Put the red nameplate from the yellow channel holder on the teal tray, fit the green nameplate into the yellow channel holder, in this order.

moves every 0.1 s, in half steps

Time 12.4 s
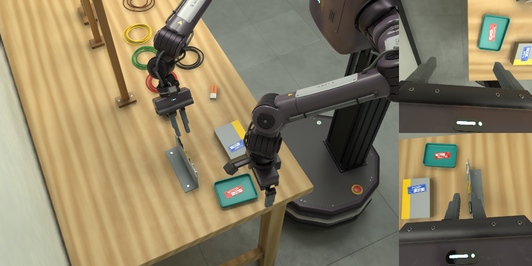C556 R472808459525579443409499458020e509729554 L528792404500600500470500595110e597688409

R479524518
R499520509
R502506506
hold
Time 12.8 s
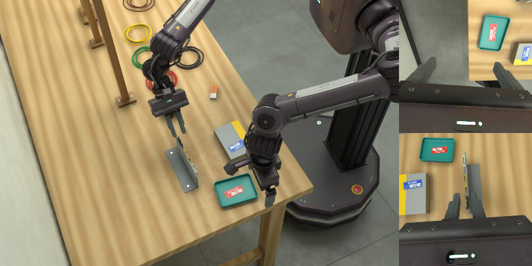C556 R471812460526579444409500458020e511732550 L529792404500600500470500595110e597688409

hold
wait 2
R506500506
hold
hold
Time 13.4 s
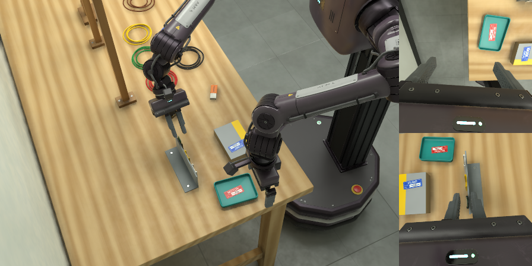C556 R471812460526579444409500458020e511732550 L529792404500600500470500595110e597688409

hold
hold
R503514503e506510487
R501528504500502500500
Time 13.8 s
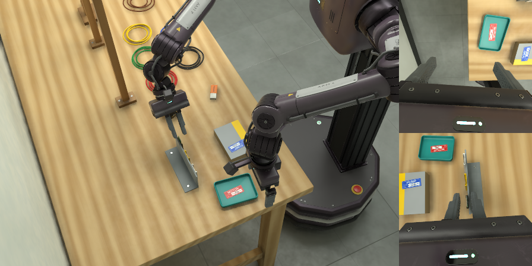C556 R471814460526579444409500458020e511732550 L529792404500600500470500595110e597688409

R501534504
R501530504
R504516505
R504504505
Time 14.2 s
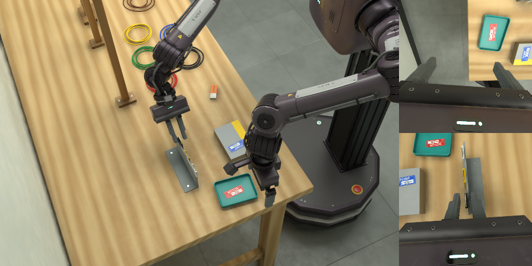C556 R471820460526579444409500459020e512736548 L528792404500600500470500595110e597688409

hold
R504498505500500500480
hold
hold
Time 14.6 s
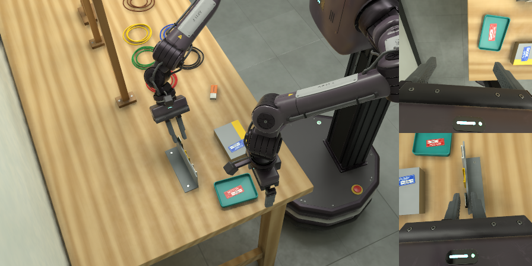C556 R471820460525579444409500459020e513737547 L528792404500600500470500595110e597688409

hold
hold
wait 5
R504496505
hold
